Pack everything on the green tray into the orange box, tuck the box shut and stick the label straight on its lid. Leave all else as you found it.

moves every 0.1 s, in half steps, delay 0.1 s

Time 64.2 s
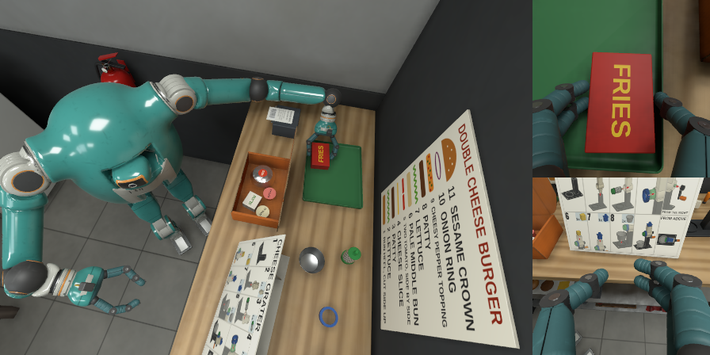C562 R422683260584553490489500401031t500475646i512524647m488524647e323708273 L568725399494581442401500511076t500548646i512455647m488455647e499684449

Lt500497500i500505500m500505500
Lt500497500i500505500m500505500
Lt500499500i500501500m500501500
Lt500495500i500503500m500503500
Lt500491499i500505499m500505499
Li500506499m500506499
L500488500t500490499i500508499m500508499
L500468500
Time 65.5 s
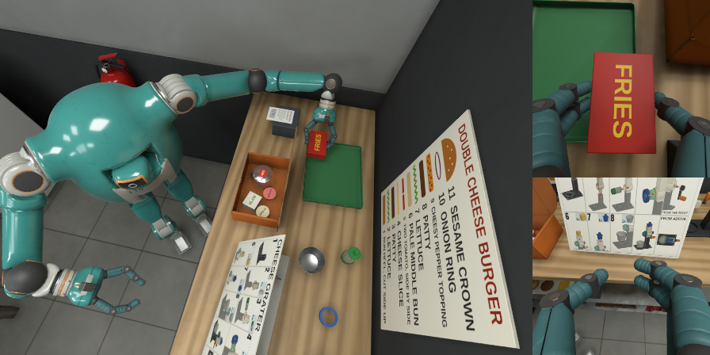C562 R422683260584553491489500401031t500475646i512524647m488524647e323708273 L559707406487581443403500523070t500546645i512458647m488459647e496677457

L421460551500516500500e449474572
L411474546500510500500e436484574
L402488540e425506570
L399496523500498503500e422520560
L400498494
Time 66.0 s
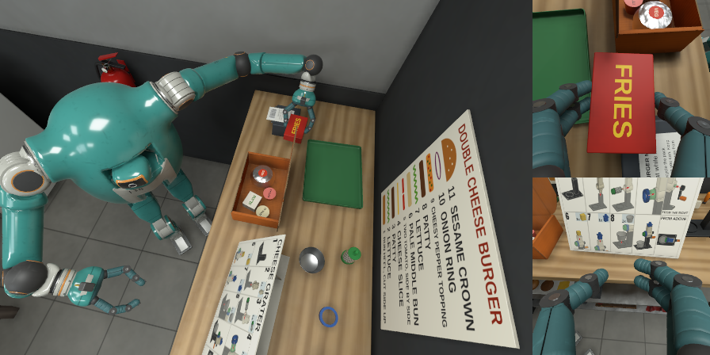C562 R422683260584553491489500401031t500475646i512524647m488524647e323708274 L537701417483581445405501530070t500546645i512458647m488459647e482674473

L406496464498498501500
L420496436
L434498415
L450500402
L458502396500500500500
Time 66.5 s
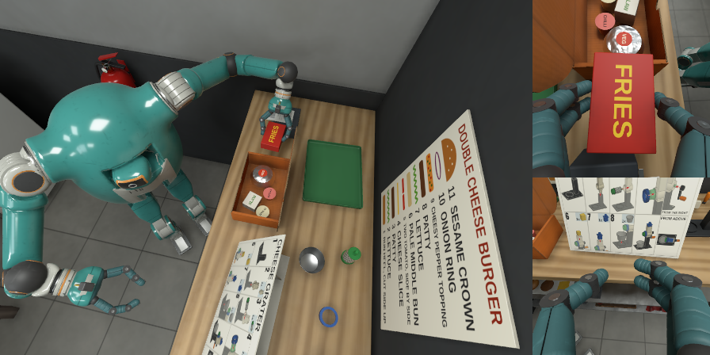C562 R422683260584553490489500401031t500475646i512524647m488524647e323708273 L514700399483581444404500529070t500546645i512458647m488459647e472680479

L463502397e543508467
L465502393
L470502392
L471504394
L473504392
